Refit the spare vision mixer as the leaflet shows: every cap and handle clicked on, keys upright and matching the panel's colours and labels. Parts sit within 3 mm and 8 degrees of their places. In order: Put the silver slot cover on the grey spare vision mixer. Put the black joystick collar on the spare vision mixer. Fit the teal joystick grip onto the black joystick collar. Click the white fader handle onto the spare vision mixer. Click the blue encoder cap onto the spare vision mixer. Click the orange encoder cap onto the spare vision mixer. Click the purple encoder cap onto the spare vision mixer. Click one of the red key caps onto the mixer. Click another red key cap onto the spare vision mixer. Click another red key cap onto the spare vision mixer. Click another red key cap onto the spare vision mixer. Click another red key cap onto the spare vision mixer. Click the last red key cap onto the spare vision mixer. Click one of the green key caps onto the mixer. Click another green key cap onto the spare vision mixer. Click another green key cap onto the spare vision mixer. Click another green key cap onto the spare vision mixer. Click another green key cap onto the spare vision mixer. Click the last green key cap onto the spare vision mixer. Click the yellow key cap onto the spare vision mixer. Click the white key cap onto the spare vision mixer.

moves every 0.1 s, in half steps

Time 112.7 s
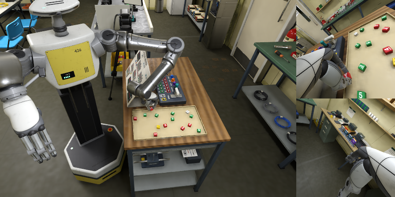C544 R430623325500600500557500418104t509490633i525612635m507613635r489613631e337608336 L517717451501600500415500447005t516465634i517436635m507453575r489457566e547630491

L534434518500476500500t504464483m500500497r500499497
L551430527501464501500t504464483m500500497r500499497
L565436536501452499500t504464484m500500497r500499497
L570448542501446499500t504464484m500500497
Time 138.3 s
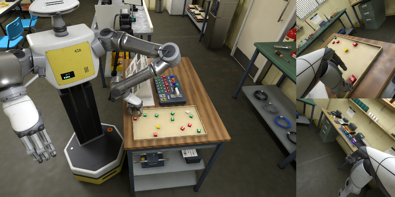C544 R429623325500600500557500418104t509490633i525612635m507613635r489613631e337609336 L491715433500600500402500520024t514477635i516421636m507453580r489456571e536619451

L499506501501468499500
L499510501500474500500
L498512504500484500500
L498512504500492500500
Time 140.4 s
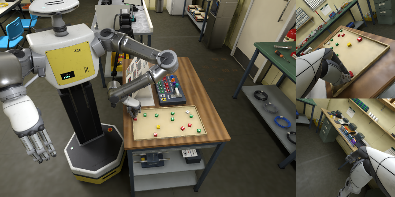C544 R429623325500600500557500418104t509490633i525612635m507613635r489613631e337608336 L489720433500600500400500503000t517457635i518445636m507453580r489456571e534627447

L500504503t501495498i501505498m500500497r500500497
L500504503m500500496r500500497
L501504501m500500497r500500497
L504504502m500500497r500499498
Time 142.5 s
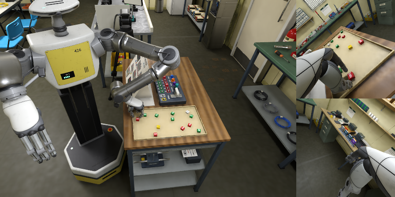C544 R430623325500600500557500418104t509490633i525612635m507613635r489613631e337608336 L494718432500600500400500503021t514475634i517424636m507453580r489457570e536624451

Lm500500501
hold
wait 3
L501498501t500499500i500501500
hold
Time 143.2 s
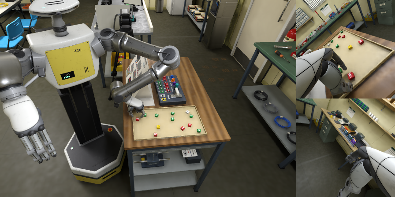C544 R430623325500600500557500418104t509490633i525612635m507613635r489613631e337608336 L494718432500600500400500503025t514478634i516420635m507453580r489457571e536623451

L501498501
L501498501
L503498500
hold
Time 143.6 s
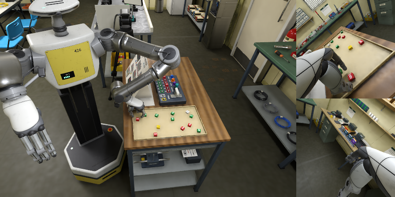C544 R430623325500600500557500418104t509490633i525612635m507613635r489613631e337608336 L494718432500600500400500503024t514477634i516421635m507453580r489457571e536623451

L501498501
L501498501
L501498501
L501498501
hold
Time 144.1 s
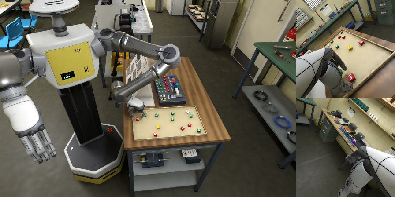C544 R430623325500600500557500418104t509490633i525612635m507613635r489613631e337608336 L495718432500600500400500503024t514477634i516421635m507453580r489457571e536622452

hold
L500498503
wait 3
L499508501t501496500i500503500
L499516499499502501500t501495500i500505500
L499520499t501495500i500505500
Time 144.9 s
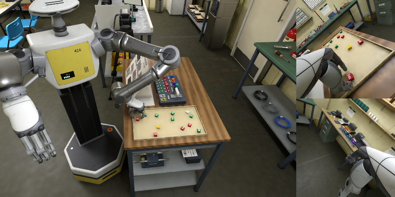C544 R429623325500600500557500418104t509490633i525612635m507613635r489613631e337608336 L495720431500600500400500504019t515474634i516424635m507453580r489457571e536624452

L499518501t501496500i500505500
L497514503t501496500i500505500
L499508501t501497500i500505500
L500504503t500498501i500505500
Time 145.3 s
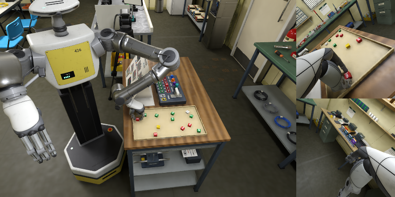C544 R430623325500600500557500418104t509490633i525612635m507613635r489613631e337608336 L495723431500600500400500504011t516468634i517430636m507453580r489457571e536626451

L500500503t500497500i500505500
Lt500496500i500505500
Lt501495500
Lt501487496i502513495m500500499r500500499
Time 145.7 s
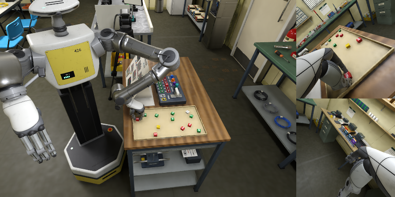C544 R430623325500600500557500418104t509490633i525612635m507613635r489613631e337608336 L495723431500600500400500504007t516466635i516433636m507453580r489457571e536626451

Lt503474490i505526489m500500496r500500497
L501490501t504463482i507536481
L504480502500498500500t504464483i505534482m500500497r500500497
L513464502500490500500t504465483i502536481m500500497r500500497
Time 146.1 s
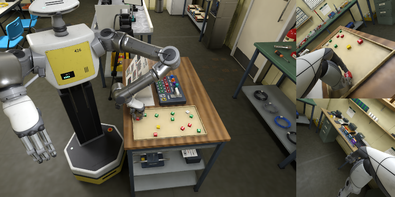C544 R430623324500600500557500418104t509490633i525612635m507613635r489613631e337608336 L496720431500600500400500503004t516464634i518434635m507453576r489457567e536625452

L524452503500480500500t504465484i505536482m500500497r500500497
L542444502500466500500t505465483i507535482m500500497r500500497
L559442503500454500500t505465483m500500497r500499497
L569446505500444500500t505465483m500500497r500499497
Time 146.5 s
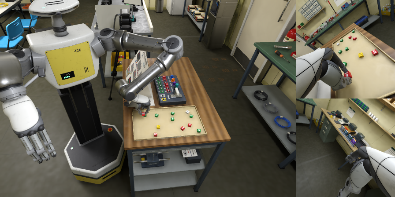C544 R429623325500600500557500418104t509490633i525612635m507613635r489613631e337608336 L506708432500600499403500475004t516464634i517434635m507452572r489456563e540615461

L572452508501440499500t504465484m500500497e515462556
L569458511501440499500t504465484m500500497r500499498
L566462514501438499500t504465484m500499498
L561468518501438499500t504465484m500499498r500499499
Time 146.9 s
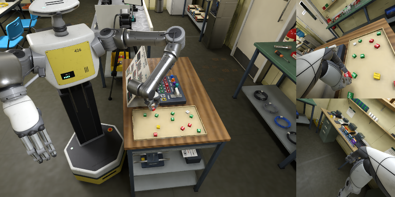C544 R430623325500600500557500418104t509490633i525612635m507613635r489613631e337608336 L520700434500600500425501434004t516464634i517434635m507452568r489455561e543608474

L561470520501436499500t504465484r500498499
L557474524501436499500t504465484
L554476527501436499500t504465484
L551478530501436499500t504465484
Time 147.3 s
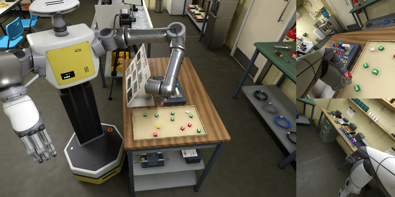C544 R430623325500600500557500418104t509490633i525612635m507613635r489613631e337608336 L532694439500600502463502407005t516464634i517434635m507451567r489453560e545607484

L546480534501436499500t504465484
L543482539501436499500t504465484e502496538
L540484542500436500500t504465484
L537486545500434500500t504465484
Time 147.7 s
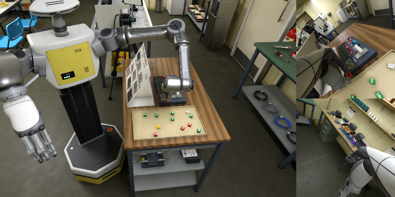C544 R430623325500600500557500418104t509490633i525612635m507613635r489613631e337608336 L542691448500600502511502401005t516464634i517434635m507451567r489453560e545606494

L533488549501434499500t504465484
L527492551501436499500t504465484
L524494554500436500500t504465484
L521496556500436500500t504465484
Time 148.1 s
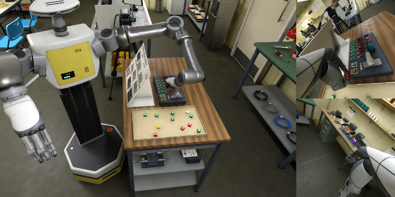C544 R430623325500600500557500418104t509490633i525612635m507613635r489613631e337608336 L548690459499600503556503417005t516464634i517434635m507451567r489453560e545607507

L516500560501436501500t504465484
L512504564501436501500t504465484
L509506567500436500500t504465484
L505512568499436501500t504465484
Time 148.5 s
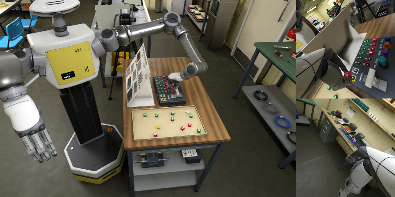C544 R430623325500600500557500418104t509490633i525612635m507613635r489613631e337608336 L550691472497600502588504453005t516464634i517434635m507451567r489453560e541606522

L500518572499436501500t504465484
L497528575500438500500t504465484
L494536572500442500500t504465484
L492546563499450501500t504465484
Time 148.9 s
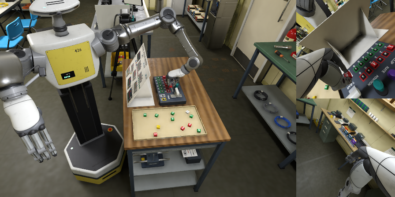C544 R430623325500600500557500418104t509490633i525612635m507613635r489613631e337609336 L550698487496600501600504496005t516464634i517434635m507451567r489453560e535604537

L491552553499460501500t503465484
L492554536500474500500t503465484
L495548521499486499500t503465484
L495534507t503465484
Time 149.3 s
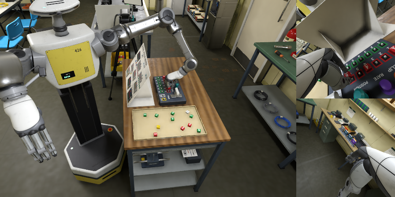C544 R430623325500600500557500418104t509490633i525612635m507613635r489613631e337609336 L549709494495600500599505513005t516464634i517434635m507451567r489453560e534605541

L497520503499498499500t503465484
L496508501t503465484
Lt503465484
Lt503465484
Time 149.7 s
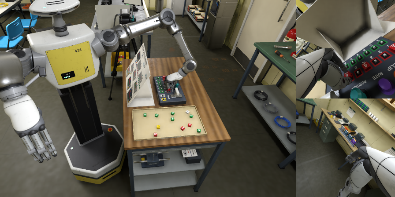C544 R430623325500600500557500418104t509490633i525612635m507613635r489613631e337609336 L549711494495600500599505514005t516464634i517434635m507451567r489453560e534606540

Lt503465484
Lt503465484
Lt503465484
Lt503465484
L496496498t503465484
Lt503465484
Lt503465484
Lt503465484
Lt503465484
L497500500t503465484
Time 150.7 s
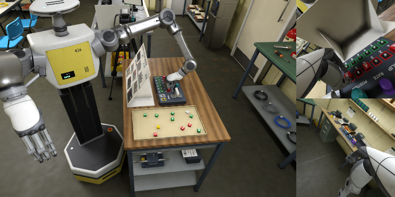C544 R430623325500600500557500418104t509490633i525612635m507613635r489613631e337609336 L549711494496600500599504513005t516464634i517434635m507451567r489453560e534606540

L497502500501500499500t503465484
L497504500t503465484
L497504500t503465484
L497506500t503465484
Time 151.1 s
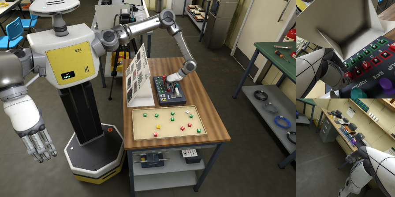C544 R430623325500600500557500418104t509490633i525612635m507613635r489613631e337609336 L549712493496600500599504513005t516464634i517434635m507451567r489453560e534607540

L497510500t503465484e506500486
L497514500t503465484e508504485
L497514500t503465484
L496512501t503465484i507536482
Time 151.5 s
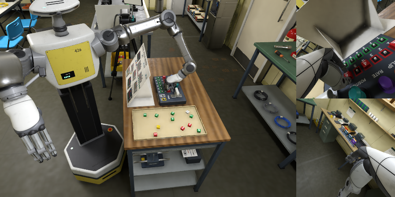C544 R430623325500600500557500418104t509490633i525612635m507613635r489613631e337609336 L549714493496600500599504513005t516464634i517434635m507451567r489453560e535607538

Lt503465484i507536481
Lt503465484
L499504501500500500500t503465484
L499496501t503465484
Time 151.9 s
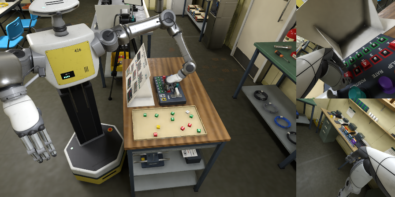C544 R430623325500600500557500418104t509490633i525612635m507613635r489613631e337609336 L549714493497600500599503514005t516464634i517434635m507451567r489453560e535607538

L499490501t503466484
Lt503466484
L497494500t503466484
L497496500t503466484
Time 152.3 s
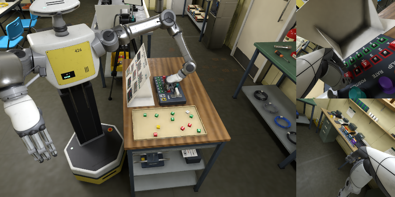C544 R430623325500600500557500418104t509490633i525612635m507613635r489613631e337609336 L549714493496600500599504514005t516464634i517434635m507451567r489453560e535607539

Lt503465484
Lt503465484
Lt503465484
Lt503465484
Lt501482494i503520493
L497498500t500501500i500501500
Li500499500
L499496501
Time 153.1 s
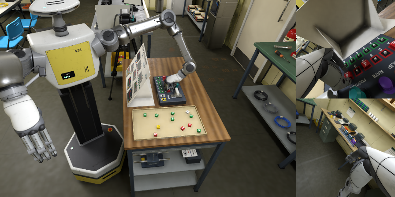C544 R430623325500600500557500418104t509490633i525612635m507613635r489613631e337609336 L549714493496600500599504514008t516466634i517433636m507451567r489453560e535607539

Lt500500499i500500499
L497494500i500500499
L496490501t499505500i500496500m500500501
L496484501t498510500i499492500m500501506r500502505
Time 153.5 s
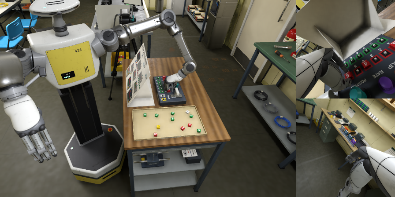C544 R430623325500600500557500418104t509490633i525612635m507613635r489613631e337609336 L549713493496600500599504513010t516467633i517431635m507451568r489453560e535607539

L497482500t498511500i499489500
L497478500500502500500t499507500i499493500m499500506r500501506
L499468499500504500500i500498500m499500506r500501506
L500450494500506500500m500500506r500501505
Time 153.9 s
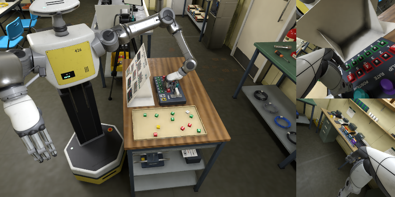C544 R430623325500600500557500418104t509490633i525612635m507613635r489613631e337609336 L549708493497600500599503512024t514477634i516421635m507452575r489455567e534605541

L505434482500516500500m500501504r500501504
L509420465500530500500m500500502r500501502
L516422448501544499500m500500501
L521434436501554499500m500500501
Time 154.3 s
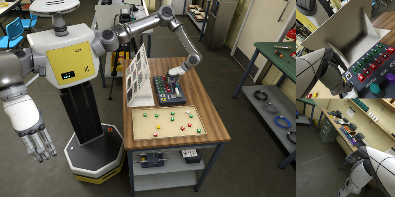C544 R430623325500600500557500418104t509490633i525612635m507613635r489613631e337609336 L551693487497600500600503492024t514477634i517421635m507453579r489457571e534602539

L525450429500560500500
L524464428501562499500
L523476426501564499500e534510403
L523484426501566499500
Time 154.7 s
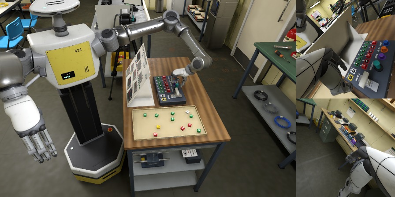C544 R430623325500600500557500418104t509490633i525612635m507613635r489613631e337608336 L557685472498600501586502449024t514477634i517421635m507453580r489457571e541605523

L524490425501566499500
L524498425500566497500
L524504425500566497500
L523510426499566499500
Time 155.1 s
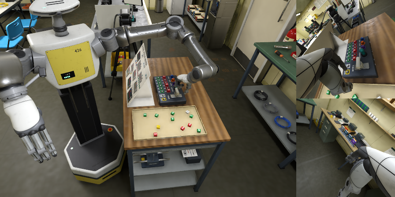C544 R430623325500600500557500418104t509490633i525612635m507613635r489613631e337608336 L564685456499600501553502415024t514477634i517421635m507453580r489457571e545607504

L523518426499564499500
L523524426499564499500
L524532428500564497500
L524540428500564497500e493512423
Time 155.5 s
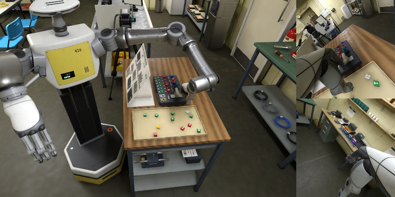C544 R430623325500600500557500418104t509490633i525612635m507613635r489613631e337608336 L569690441499600501509501400024t514477634i517421635m507453580r489457571e546609488

L524550431497562497500
L522560435497560497500
L517570444499552499500
L514574455499542499500
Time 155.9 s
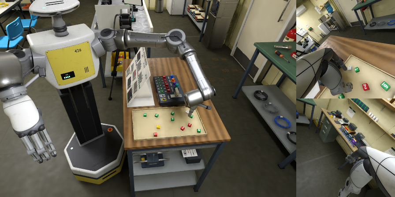C544 R430623325500600500557500418104t509490633i525612635m507613635r489613631e337608336 L575702427499600501468501405024t514477634i517421635m507453580r489457571e544614476

L509572471499530499500
L504562483499518499500
L500546492
L499530499497504500500
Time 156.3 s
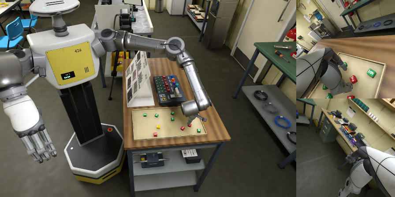C544 R430623325500600500557500418104t509490633i525612635m507613635r489613631e337608336 L577715422500600501454501411024t514477634i517421635m507453580r489457571e543622470

L499516501
hold
hold
hold
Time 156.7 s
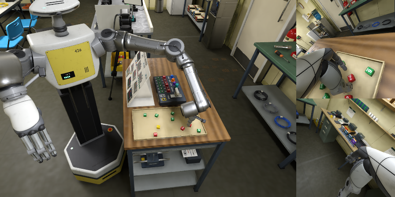C544 R430623325500600500557500418104t509490633i525612635m507613635r489613631e337608336 L577718422500600500453500412024t514477634i517421635m507453580r489457571e543623470

L497506500499502499500t500498500i499503500
L499516499t501496501i500505500
L497520500500502497500i500505500
L497518500t501496500i500505500
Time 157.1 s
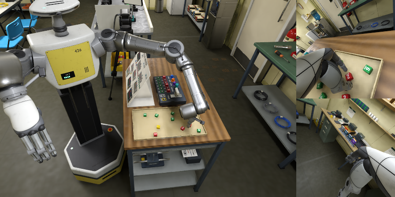C544 R430623325500600500557500418104t509490633i525612635m507613635r489613631e337608336 L577721422501600500452501412018t515474634i517426636m507453580r489457571e543625469

L499512501t501495500i500505500
L500506503t501495500i500505500
L497502503t501496500i500505500
Lt501496500i500505500
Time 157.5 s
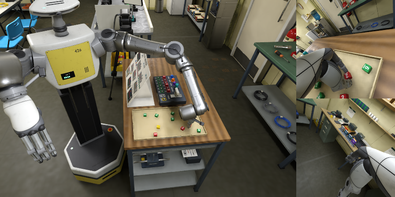C544 R430623325500600500557500418104t509490633i525612635m507613635r489613631e337608336 L577723422501600500452501412010t515468634i517432636m507453580r489457571e543626468

Lt501496500i501506500
Lt501496500i501506500
Lt500493498i501508497
L499496501t502479492i503521491m500500497r500500497
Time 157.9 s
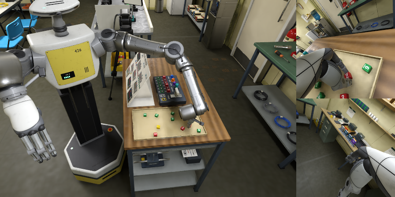C544 R430623325500600500557500418104t509490633i525612635m507613635r489613631e337608336 L577723422501600500452501412007t516467635i517435636m507453580r489457571e543626468

L499488501t504466485i506532484
L498478504t505463483i507534482m500500496r500500497
L495460510500496500500t504464483m500500497r500500497
L493442519500490500500t504464484i507534482m500500497r500500497
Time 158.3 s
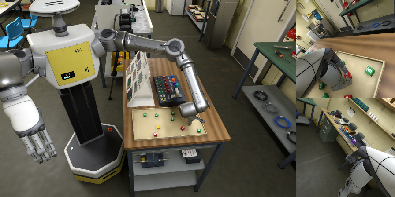C544 R430623325500600500557500418104t509490633i525612635m507613635r489613631e337608336 L576717423501600500454501411005t516465634i517436635m507453576r489457567e543623470

L488426535500478500500t504464484m500500497r500500497
L483420556501468501500t504465484m500500497r500499497
L479426572501458501500t504464483m500500497r500499497
L475440584501452501500t504464483m500500497r500499497
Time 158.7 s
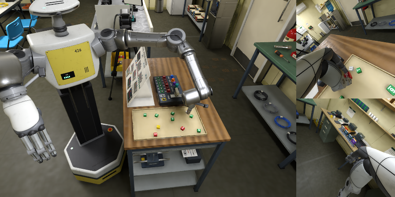C544 R430623325500600500557500418104t509490633i525612635m507613635r489613631e337608336 L572702435501600500477500403005t516465634i517436635m507452572r489456563e545614481

L474450588501446501500t504464483m500500497
L474458591503444503500t504465484m500500497r500499498e502476562
L472468592503444503500t504465484m500499497e501484564
L471474593503444503500t504465484r500498499e497488572
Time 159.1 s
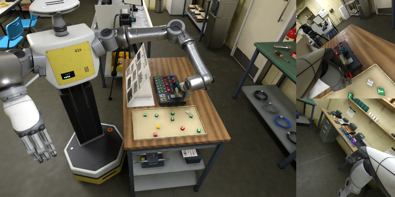C544 R430623325500600500557500418104t509490633i525612635m507613635r489613631e337608336 L567694454501600501517501401005t516465634i517436635m507452568r489455561e546608497

L470480596503444503500t504465484
L472482598503442503500t504465484
L472488598503442503500t504465484
L472492595501442501500t504465484
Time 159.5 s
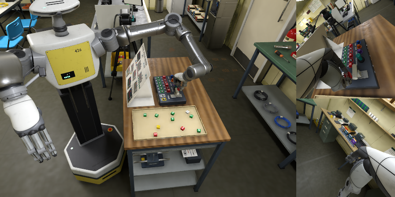C544 R430623325500600500557500418104t509490633i525612635m507613635r489613631e337608336 L561691474499600502555502417005t516465634i517436635m507451568r489453560e543606516

L470498596501442501500t504465484
L470500596503442503500t504465484
L470504596501442504500t504465484
L470508596500442503500t504465484
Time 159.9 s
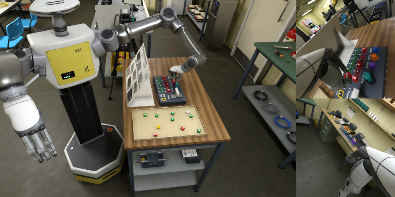C544 R430623325500600500557500418104t509490633i525612635m507613635r489613631e337609336 L554692493498600502585503447005t516465634i517436635m507451568r489453560e536603534

L470512596501442501500t504465484
L470518596501444501500t504465484
L472526595499444501500t504465484
L474532591499446501500t504465484
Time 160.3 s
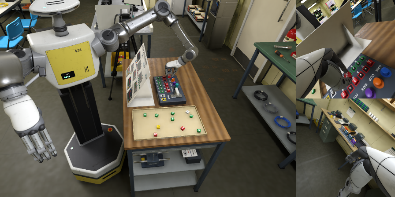C544 R430623325500600500557500418104t509490633i525612635m507613635r489613631e337609336 L549697513496600501599504486005t516465634i517436635m507451568r489453560e527598549

L476540581499454501500t504465484
L479546567500462500500t504465484
L485546546500472500500t504465484
L488544529500482500500t504465484
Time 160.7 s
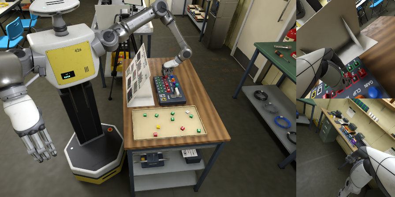C544 R430623325500600500557500418104t509490633i525612635m507613635r489613631e337609336 L545707526495600500599505511005t516465634i517436635m507451568r489453560e523596553

L494532514t504465484
L496520504499498499500t504465484
L496508501t504465484
Lt504465484
